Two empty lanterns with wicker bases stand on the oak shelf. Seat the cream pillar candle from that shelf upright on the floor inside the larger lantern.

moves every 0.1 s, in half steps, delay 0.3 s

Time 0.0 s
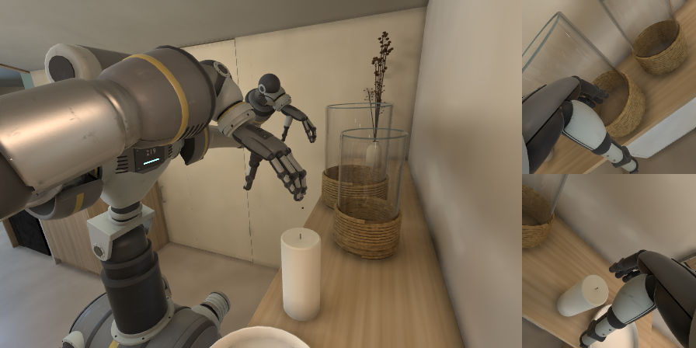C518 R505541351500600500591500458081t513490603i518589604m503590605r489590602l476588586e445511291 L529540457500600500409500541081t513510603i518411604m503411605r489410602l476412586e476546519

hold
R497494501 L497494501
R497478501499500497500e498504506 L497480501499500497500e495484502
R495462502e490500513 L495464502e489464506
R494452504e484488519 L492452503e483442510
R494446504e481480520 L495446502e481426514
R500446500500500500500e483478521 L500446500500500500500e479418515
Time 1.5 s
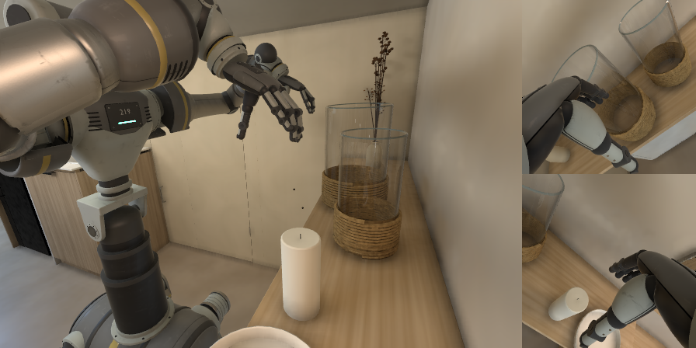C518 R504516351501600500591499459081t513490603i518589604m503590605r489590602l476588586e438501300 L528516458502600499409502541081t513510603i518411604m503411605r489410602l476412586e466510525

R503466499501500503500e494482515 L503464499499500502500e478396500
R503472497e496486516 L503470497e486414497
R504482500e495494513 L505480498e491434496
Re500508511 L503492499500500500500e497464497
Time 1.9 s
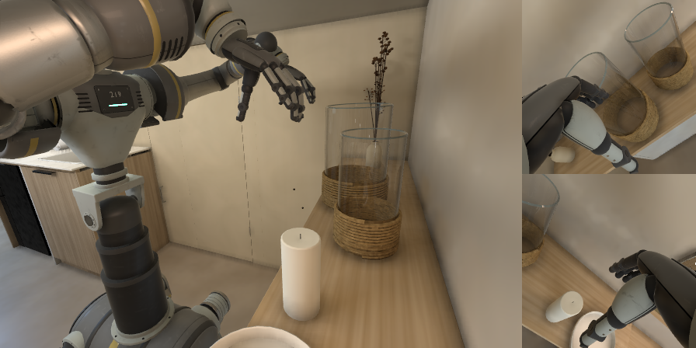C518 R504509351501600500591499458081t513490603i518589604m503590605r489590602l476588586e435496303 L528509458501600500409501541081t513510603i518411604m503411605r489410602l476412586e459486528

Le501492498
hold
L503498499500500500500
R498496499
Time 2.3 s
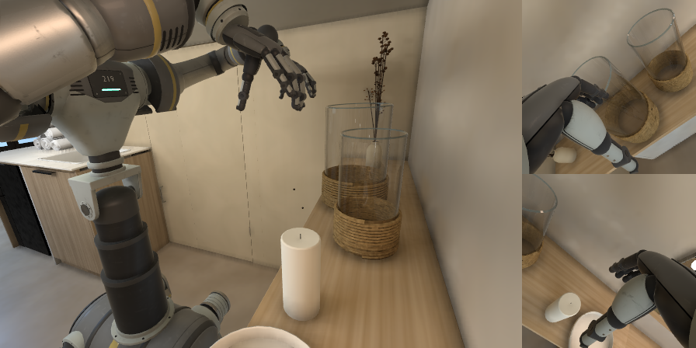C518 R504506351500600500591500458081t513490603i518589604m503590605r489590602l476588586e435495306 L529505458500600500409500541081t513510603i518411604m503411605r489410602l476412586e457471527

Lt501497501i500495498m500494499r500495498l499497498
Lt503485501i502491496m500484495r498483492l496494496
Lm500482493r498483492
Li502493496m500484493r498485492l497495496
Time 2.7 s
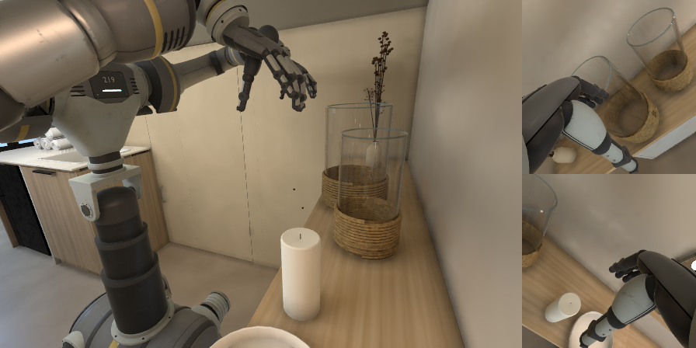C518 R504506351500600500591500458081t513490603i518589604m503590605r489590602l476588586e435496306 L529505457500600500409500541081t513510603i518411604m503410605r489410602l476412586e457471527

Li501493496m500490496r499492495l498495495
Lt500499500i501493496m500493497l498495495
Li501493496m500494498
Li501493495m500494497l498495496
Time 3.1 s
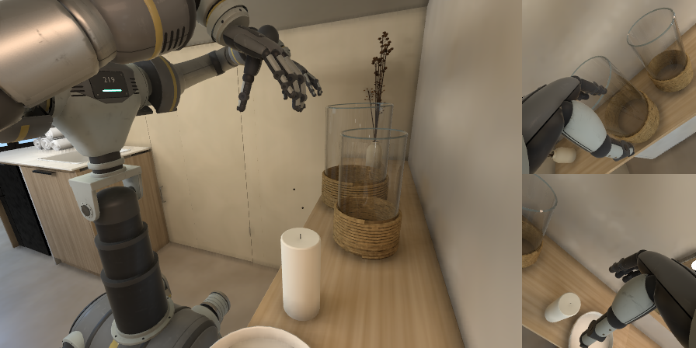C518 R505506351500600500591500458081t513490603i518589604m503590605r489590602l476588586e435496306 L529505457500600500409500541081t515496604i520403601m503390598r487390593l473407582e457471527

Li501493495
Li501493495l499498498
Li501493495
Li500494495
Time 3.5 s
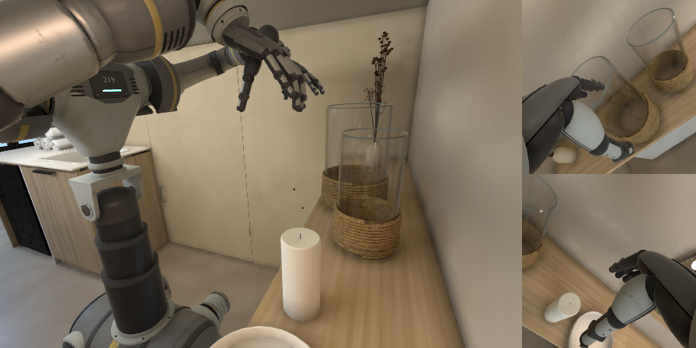C518 R505506351500600500591500458081t513490603i518589604m503590605r489590602l476588586e435496306 L529505457500600500409500541081t515495605i521396597m503382595r487388591l471402578e457471527

Li500494494
Lt501500500i500494494
R498500499 Li501494494
R493500497e492492493 Li501494494
R487500495e487486489 Li501494494
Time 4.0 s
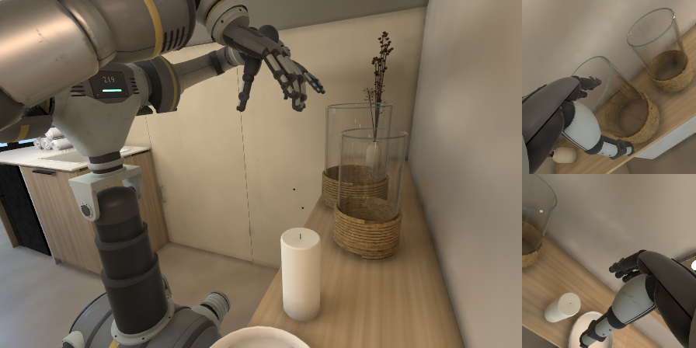C518 R505506351500600500591500458081t513490603i518589604m503590605r489590602l476588586e435496306 L529505457500600500409500541081t516495605i521388591m503381594r487388591l471401577e457471527

R483498493e484486485 L497500501
R487500495e487490489 L492510499498500499500i500499498
R490500498e492494493 L482522497496500499500i500501500
R493500497e492494493 L478530491494502500500i500501501e511598515
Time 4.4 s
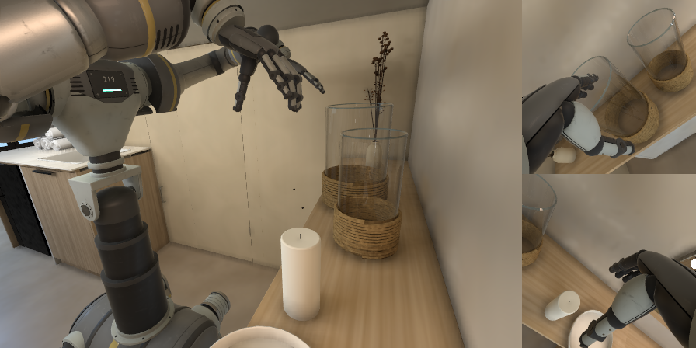C518 R503506350500600500591500458081t513490603i518589604m503590605r489590602l476588586e433494305 L529505457500600500409500541081t516495605i522382584m503381594r487388591l471401577e457471527

R493500497 L477532489494504500500e527648496
R493500497 L478530491494502498500e520650488
R491500496e490494492 L472542489492502499500
R483498493e485488488 L457562479489502500500
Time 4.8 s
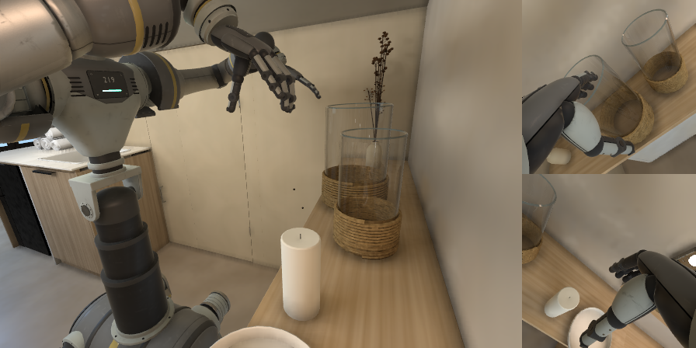C518 R500506349500600500591500458081t513490603i518589604m503590605r489590602l476588586e431493303 L525510456501600496409503542081t516495605i522382584m503381594r487388591l471401577e457484529

R480498492e482488486 L449574465489502500500
R480500492 L455578452488504502500
R480500492 L463574440490504504500
R480502492 L470570430493504508500
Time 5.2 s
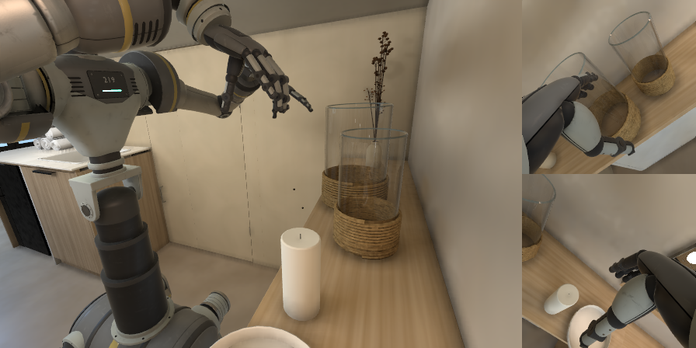C518 R498506348500600500591500458081t513490603i518589604m503590605r489590602l476588586e429491301 L518521452502599489410506543081t516495605i522382585m503381594r487388591l471401577e459514526

R480500490 L480560419496504511500e536520469
R480500492 L490552410499504513500e557536443
R480500492 L497542404501504513500e565554416
R480500492 L501532399503504514500
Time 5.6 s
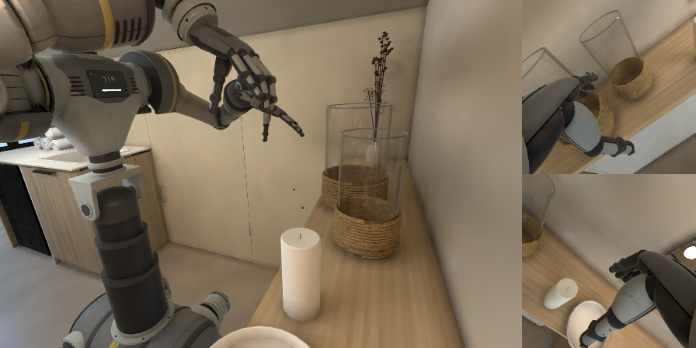C518 R493506347500600500591500458081t513490603i518589604m503590605r489590602l476588586e425491298 L510537438497598483411505545081t516495605i522382585m503381594r487388591l471401577e456526522

R480500492 L504524396507504516500
R480500492 L510516394509504514500
R480500492 L510512394510504513500
R480500492 L508508393512504513500
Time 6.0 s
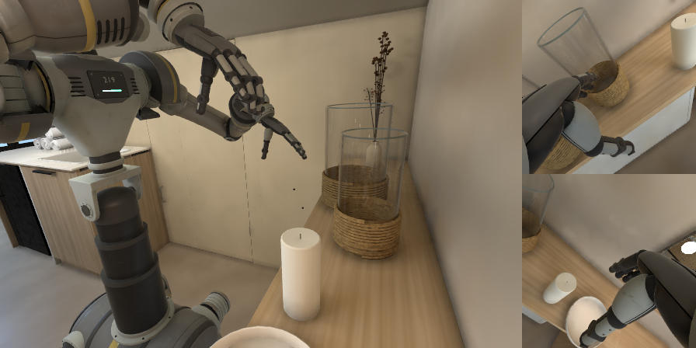C518 R489506345500600500591500458081t513490603i518589604m503590605r489590602l476588586e422491296 L509545417486598485412495548081t516495605i522382585m503381594r487388591l471401577e469536506

R478500491 L508506393514504514500
R478500491 L508502393515504512500
R480500492 L506500393515502512500
R480500492 L501500393515502510500
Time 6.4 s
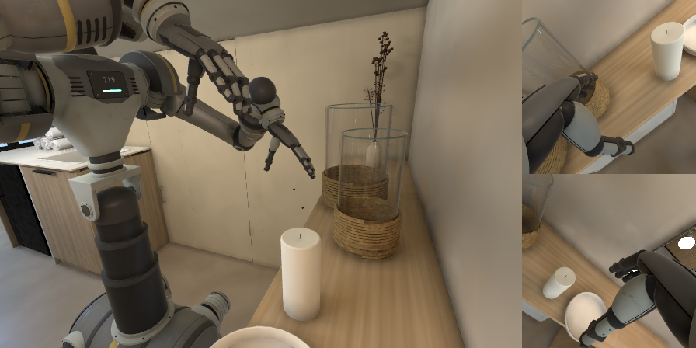C518 R484506343500600500591500458081t513490603i518589604m503590605r489590602l476588586e418492294 L511548394475597494415481549081t516495605i522382585m503381594r487388591l471401577e482541479

R480500492 L499500394516502508500
R480500492 L495498393518502509500e511450386
R480500492 L493498392520502510500e513426391
R480500492 L491498393520502508500e508410393
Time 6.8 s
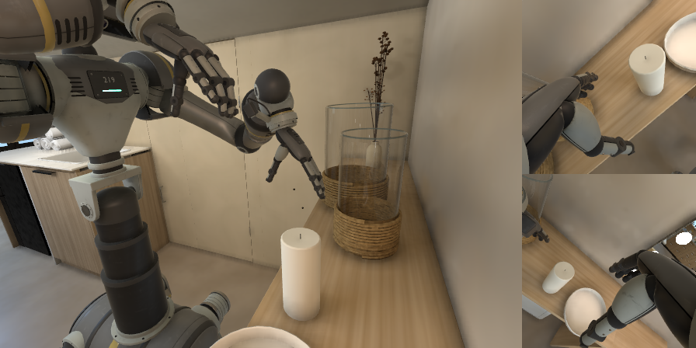C518 R480506341500600500591500458081t513490603i518589604m503590605r489590602l476588586e414492292 L511548371467594506418468548081t516495605i522382585m503381594r487388591l471401577e489537452

R479500494 L491498415516500504500e498422413
R480500492 L495498457508500501500e494460455
R483500495 Le499490491
R490500498
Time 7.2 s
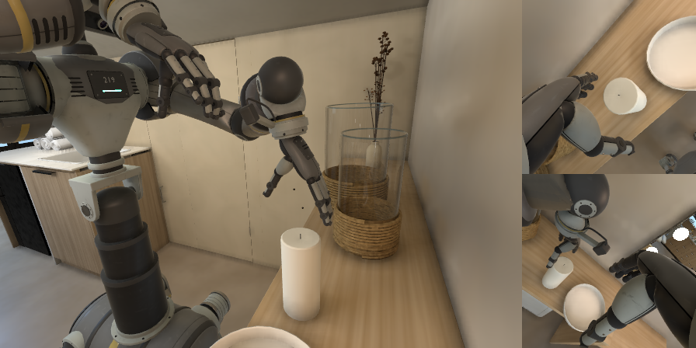C518 R475506340500600500591500459081t513490603i518589604m503590605r489590602l476588586e410492290 L509547349461590521422455543081t516495605i522382585m503381594r487388591l471401577e491522427

R494500498
hold
R498500499
hold
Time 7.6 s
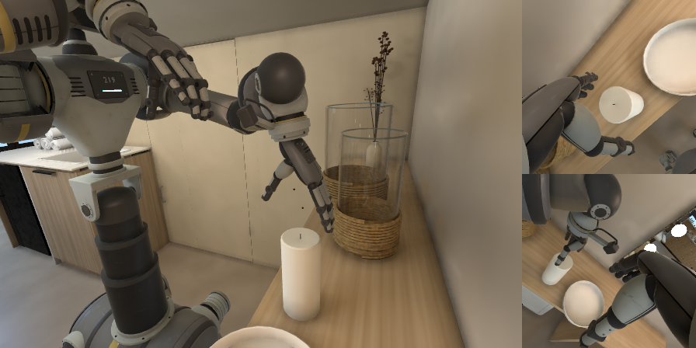C518 R472506339500600500591500458081t513490603i518589604m503590605r489590602l476588586e407492289 L509547346460589522422454542081t516495605i522382585m503381594r487388591l471401577e490516421

hold
L501522498t505501500e500502504
L499542497e502504507
L500550500e499512508
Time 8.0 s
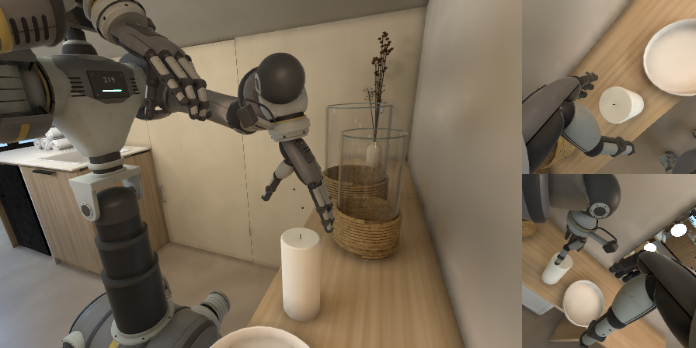C518 R472506339500600500591500458081t513490603i518589604m503590605r489590602l476588586e406492288 L509547346460589522422455542081t516495605i522382585m503381594r487388591l471401577e490516422

L500548500
L500542500
L500532500
L500524500
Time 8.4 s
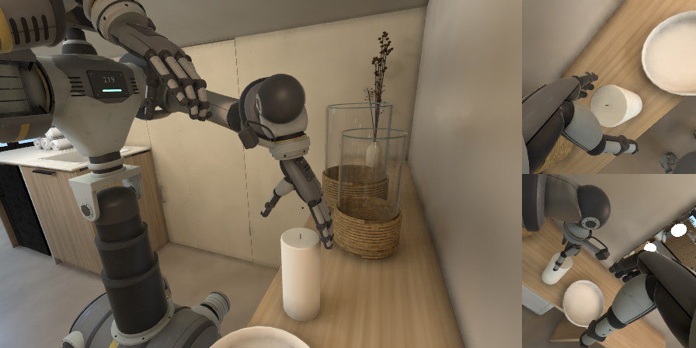C518 R472506338500600500591500458081t513490603i518589604m503590605r489590602l476588586e406492288 L509556346460589522422454542081t521496605i522382585m503381594r487388591l471401577e490518423

L500514500
L500506500
L500502500
hold
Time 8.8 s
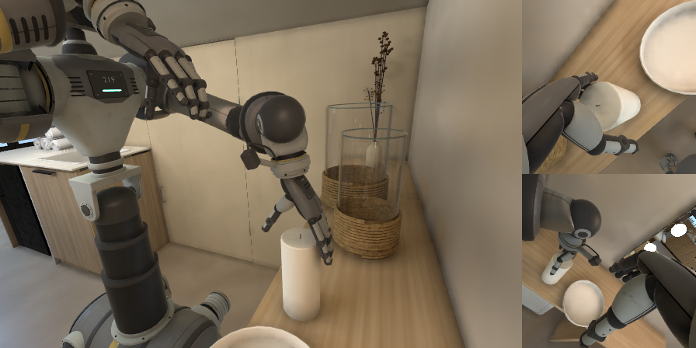C518 R472506338500600500591500458081t513490603i518589604m503590605r489590602l476588586e406492288 L509562346460589522422454542081t521496605i522382585m503381594r487388591l471401577e489521423

hold
Lt499506500i499504505m500507505r501506504
Lt500494500i498505506m500512508r502512507
Lt502479500i497505505m500512508r501512507
Lt502469499i500499499m500513507r500512506
Lt503468494i501496496m500507503r500513505
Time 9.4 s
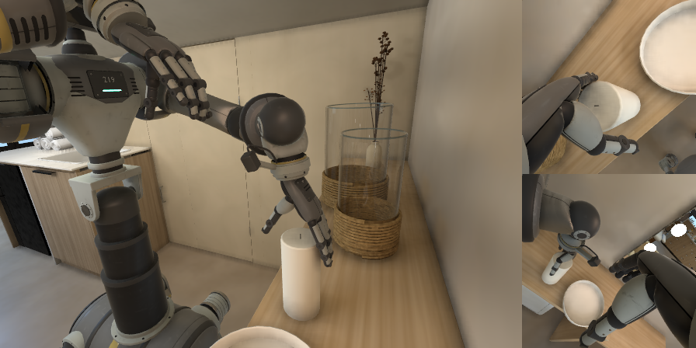C518 R472506338500600500591500458081t513490603i518589604m503590605r489590602l476588586e406492288 L509563346460589522422455542081t521497605i522383586m503382595r487389592l471401577e489521423

Lt503469490i501500500m500501500r501513504
Lt502471487i499509508m501508503r502513504
Lt498472485i498509508
Lt493472484i499511508
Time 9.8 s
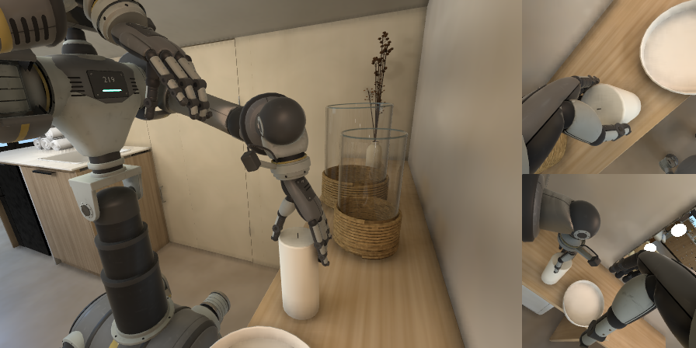C518 R472506338500600500591500458081t513490603i518589604m503590605r489590602l476588586e406492288 L509563346460589522422455542072t523473604i521385588m503393602r488403600l471401577e489521423

Lt491472484i499510508r503511503
Li500507505
Li500503503m502509504
L502500501r504513504
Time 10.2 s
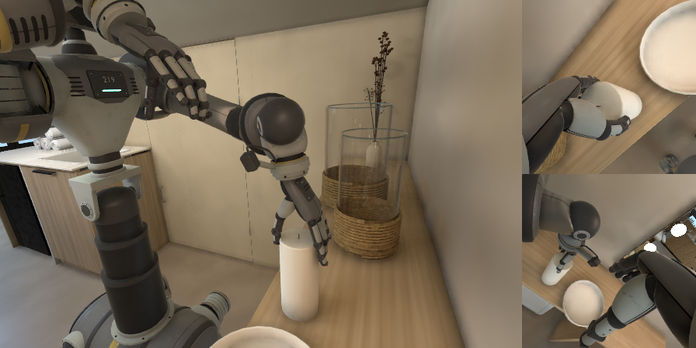C518 R472506338500600500591500458081t513490603i518589604m503590605r489590602l476588586e406492288 L509562346461589522422455542065t527468603i519388591m501393602r486405600l471401577e489521423

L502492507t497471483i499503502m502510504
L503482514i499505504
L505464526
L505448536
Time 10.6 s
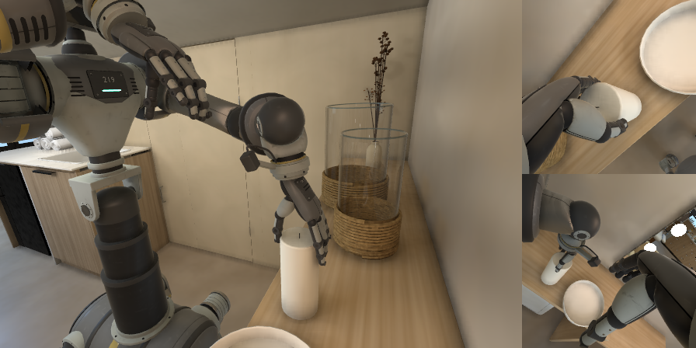C518 R471506338500600500591500458081t513490603i518589604m503590605r489590602l476588586e406492288 L509562346461589522421455542066t522469603i519389591m501392602r486403600l471401577e489521423

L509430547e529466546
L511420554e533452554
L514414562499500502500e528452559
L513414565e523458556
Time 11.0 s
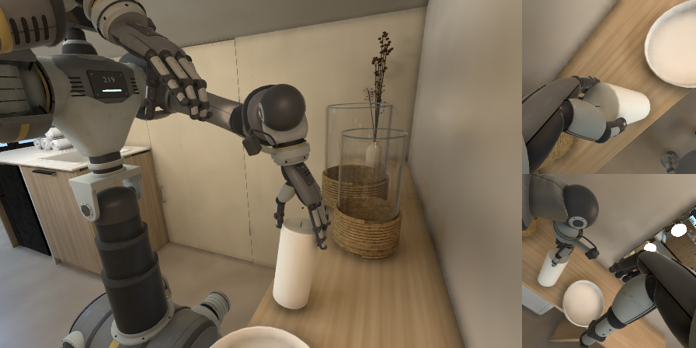C518 R472506338500600500591500458081t513490603i518589604m503590605r489590602l476588586e406492288 L510556351460589522422454542064t522467603i520388591m502393602r485405601l471401577e492520428

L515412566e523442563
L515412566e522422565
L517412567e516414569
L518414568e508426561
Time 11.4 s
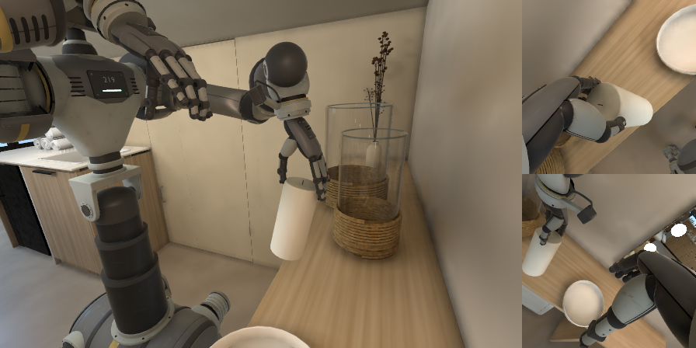C518 R472506338500600500591500458081t513490603i518589604m503590605r489590602l476588586e406492288 L513539364460589522422454543062t522466602i520389591m502393602r485405601l471401577e498511440

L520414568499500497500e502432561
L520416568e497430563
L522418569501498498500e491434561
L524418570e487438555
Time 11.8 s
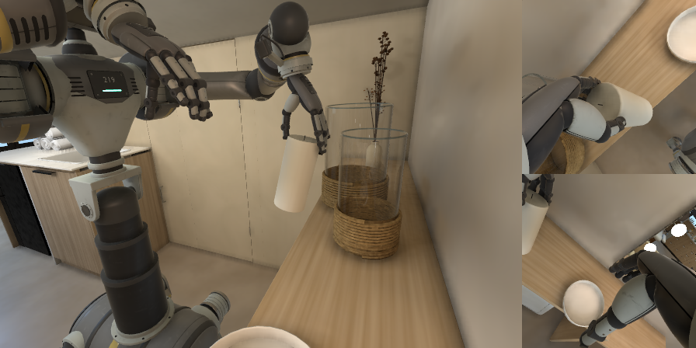C518 R472506338500600500591500458081t513490603i518589604m503590605r489590602l476588586e406492288 L516521379460589522422454543062t522466602i520389591m502393602r485405601l471401577e501494454

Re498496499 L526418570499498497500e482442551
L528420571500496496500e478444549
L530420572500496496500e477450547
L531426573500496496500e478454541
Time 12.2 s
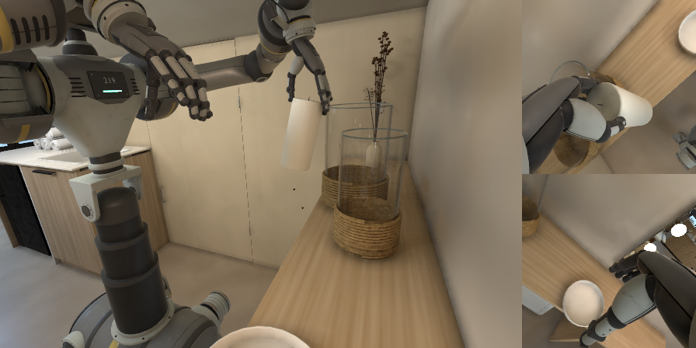C518 R472506338500600500591500458081t513490603i518589604m503590605r489590602l476588586e406492288 L521503394461589521421455542062t522466602i520389591m502393602r485405601l471401577e500480467

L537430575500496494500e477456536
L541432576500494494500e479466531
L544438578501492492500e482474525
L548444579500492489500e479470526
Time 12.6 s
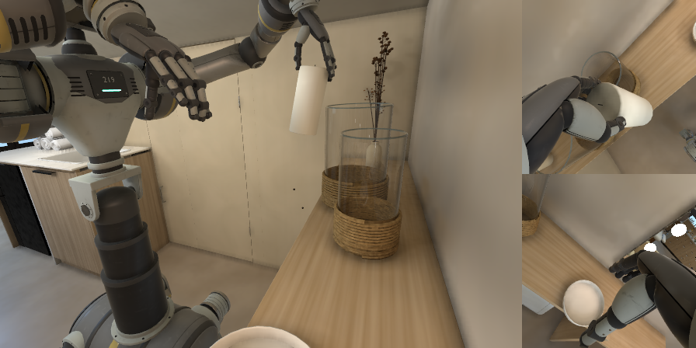C518 R471506338500600500591500458081t513490603i518589604m503590605r489590602l476588586e406492288 L527487409463591519419458540062t522466602i520389591m502393602r485405601l471401577e496469477

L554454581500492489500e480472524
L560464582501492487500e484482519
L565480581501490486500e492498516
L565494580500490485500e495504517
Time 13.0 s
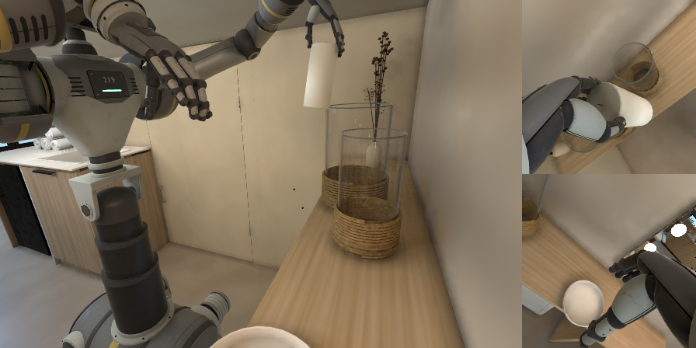C518 R472506338500600500591500458081t513490603i518589604m503590605r489590602l476588586e406492288 L537474426467593518414463535062t522466602i520389591m502393602r485405601l471401577e491462483

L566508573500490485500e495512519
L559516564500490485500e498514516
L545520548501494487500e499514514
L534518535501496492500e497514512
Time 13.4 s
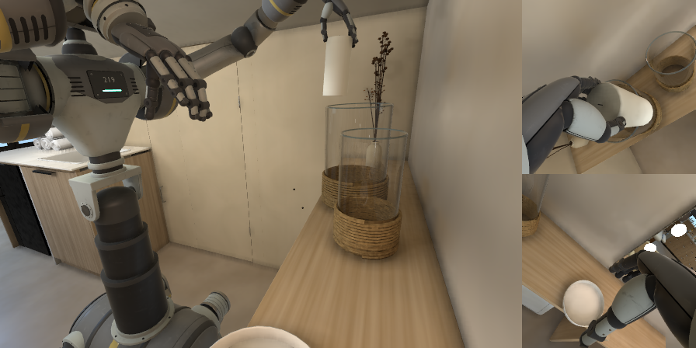C518 R472506338500600500591500458081t513490603i518589604m503590605r489590602l476588586e406492288 L551470444474595516409471529062t522466602i520389591m502394602r485406601l471401577e489461487

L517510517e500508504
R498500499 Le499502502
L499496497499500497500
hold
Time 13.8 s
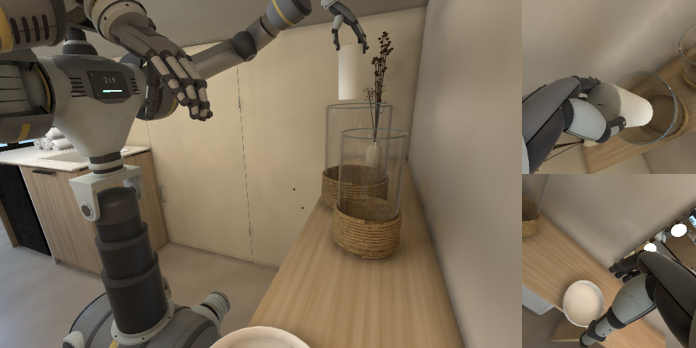C518 R472506338500600500591500458081t513490603i518589604m503590605r489590602l476588586e406492288 L562474456481597515405478524062t522466602i520389591m502394602r485406601l471401577e489464490

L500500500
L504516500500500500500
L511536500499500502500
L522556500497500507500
